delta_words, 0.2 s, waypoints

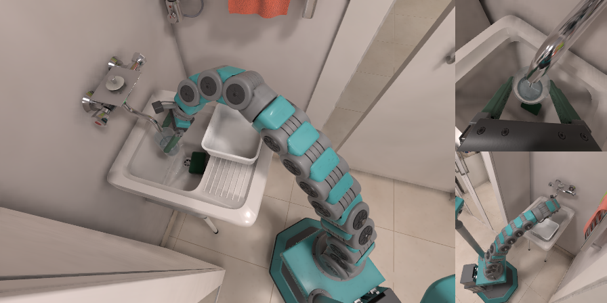R -247 657 380, -59 79 -18, -29 0 96, 70. Camera 1466, -5 89 45, 100 6 0

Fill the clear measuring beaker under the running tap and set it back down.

R right 0 tipaway 0 close 2
